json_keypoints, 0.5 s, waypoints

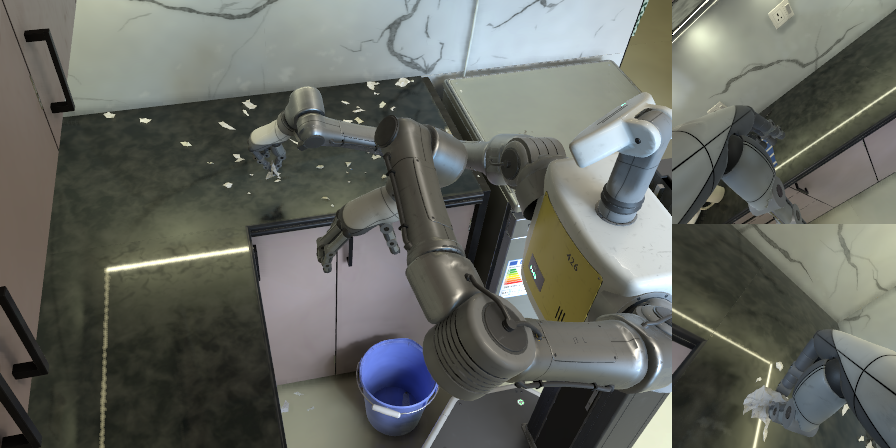R 585 -643 930, -2 -14 -99, 97 -23 1, 0, tips 15 28 134, 21 40 130, 7 49 67, -12 47 60. L 484 -64 1214, 0 0 -100, -100 0 0, 104, tips 9 10 133, 25 -112 135, 6 -113 135, -11 -113 131. Camera 691 680 2070, -15 -68 -72, -98 21 1
{"right": {"points": [587.1, -626.0, 1048.7, 575.2, -640.2, 929.7, 594.7, -644.8, 930.0], "thumb": [15.0, 28.4, 133.6], "index": [20.7, 40.2, 129.7], "middle": [6.9, 48.7, 67.0], "ring": [-11.6, 47.2, 59.7]}, "left": {"points": [483.9, -64.3, 1333.6, 421.8, -63.9, 1213.8, 545.5, -64.0, 1213.5], "thumb": [8.8, 9.9, 133.1], "index": [24.9, -112.5, 134.8], "middle": [6.5, -112.5, 135.3], "ring": [-11.4, -113.2, 131.3]}}

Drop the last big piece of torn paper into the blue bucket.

{"right": {"points": [615.0, -570.5, 1067.0, 603.1, -584.6, 948.0, 622.6, -589.2, 948.3], "thumb": [16.9, 52.1, 126.4], "index": [23.7, 28.0, 122.6], "middle": [6.9, 49.4, 66.6], "ring": [-11.6, 47.2, 60.0]}, "left": {"points": [484.4, -64.1, 1333.7, 422.4, -63.8, 1213.9, 546.1, -63.8, 1213.6]}}
